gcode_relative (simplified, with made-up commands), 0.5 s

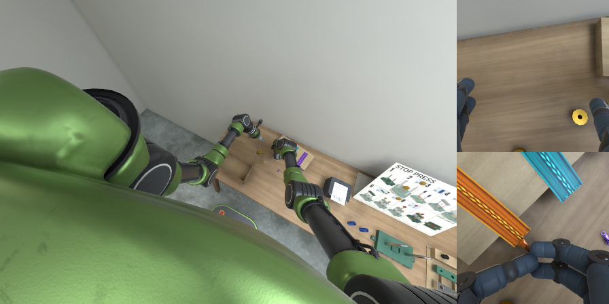R 628 -44 30, -2 -11 -99, -79 -60 8, 0, tips 0 -3 128, 12 6 132, -12 4 130. L 651 138 128, 50 0 -87, -23 -96 -13, 126, tips 0 75 145, 12 -74 147, -12 -74 146. Base. Camera 90 30 981, 38 21 -90, 48 -88 0

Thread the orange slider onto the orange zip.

T1 G91 G1 X-15.4 Y2.5 Z10.0 A5.2 B-0.8 C0.0 S0.0
